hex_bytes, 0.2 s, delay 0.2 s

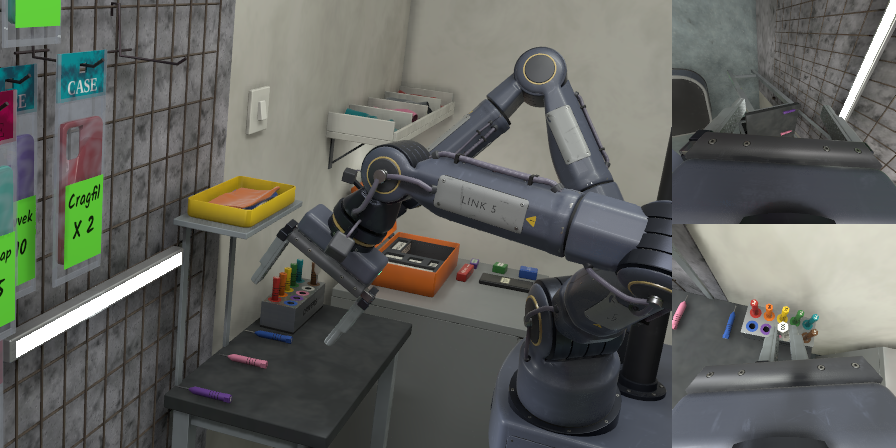R 31 555 1725, -67 70 23, 10 -23 97, 15. L -6 423 1077, -45 87 22, -82 -50 28, 110. Base. Camera 713, 3 28 96, 99 -10 0

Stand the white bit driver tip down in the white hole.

8168928838067EA95EE3F800800800800800800000800800800
